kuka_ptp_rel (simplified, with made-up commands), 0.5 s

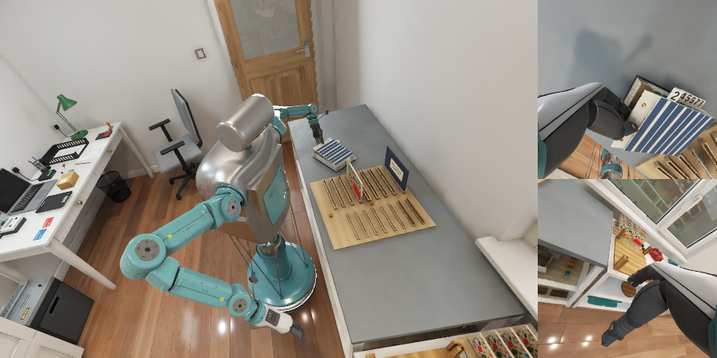R joints 29 121 -63 130 44 -14 60, 322 -467 163, 0 0 -100, 100 0 0, 96, tips 15 -12 123, 21 106 124, 4 106 125. L joints -52 56 49 65 112 -85 69, 175 603 72, 54 -78 -31, 23 -22 95, 1, tips 15 -37 124, 21 -53 126, 4 -53 125. Torso joints 327. Base. Camera 549 -661 1076, -40 61 -68, 91 37 -20

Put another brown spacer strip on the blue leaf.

R: PTP_REL {A1 -0.02, A2 0.15, A3 0.02, A4 0.03, A5 0.07, A6 0.12, A7 -0.01}
L: PTP_REL {A1 1.64, A2 -2.09, A3 5.00, A4 -0.56, A5 -8.03, A6 -4.95, A7 0.94}
L: GRIP(13.3)
L: SET_thumb({thumb_x -0.1, thumb_y 4.6, thumb_z 0.1})
L: SET_index({index_x 0.4, index_y -6.4, index_z 0.2})
L: SET_middle({middle_x -0.3, middle_y -7.5, middle_z 0.5})
